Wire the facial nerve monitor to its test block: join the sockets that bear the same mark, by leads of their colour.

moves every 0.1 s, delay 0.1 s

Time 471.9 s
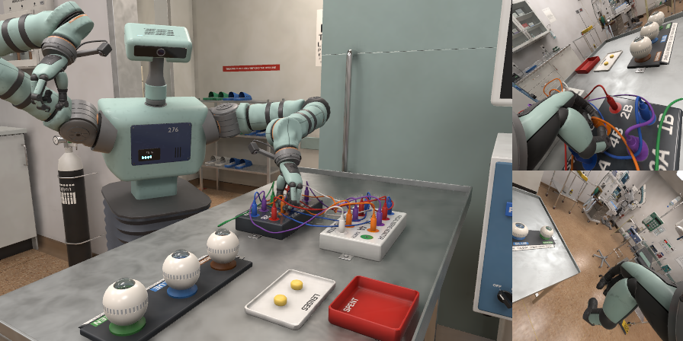C513 R403519446500600500480500402010t514523590i515556592m505536562e335490488 L517578473477597488453500588002t515474590i516454592m506463559e546527568

hold
Li506523479m500500497
Li506524478
hold
L500498501m500500498
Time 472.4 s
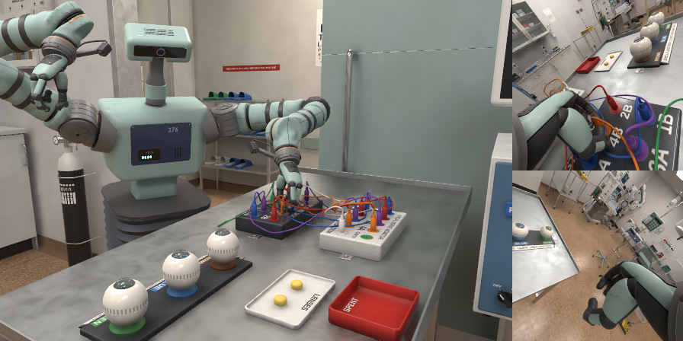C513 R402519446500600500480500402010t514523590i515556592m505536562e336490488 L517578473478597488453500588001t514473591i516454593m506463556e546527568

L500497501
L499496501
L499495502m500499498
L499493502
L499491502
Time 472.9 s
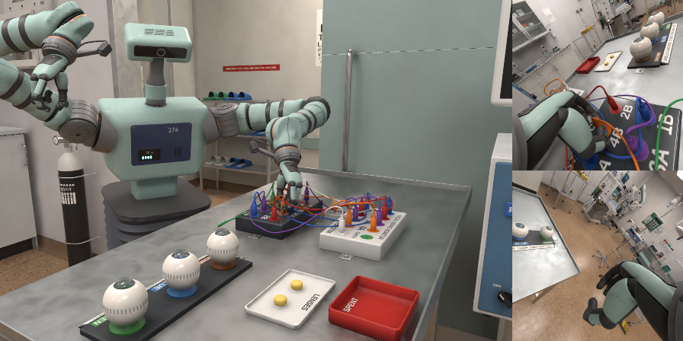C513 R403519446500600500480500402010t514523590i515556592m505536562e335490488 L517577473477597488453500588002t514473591i516454593m506463553e546526568

L499490502
L499491502t505473480i507525476
L500493502
L500495501t504474482i506524478
L500497500t503478486i505522482m500499499
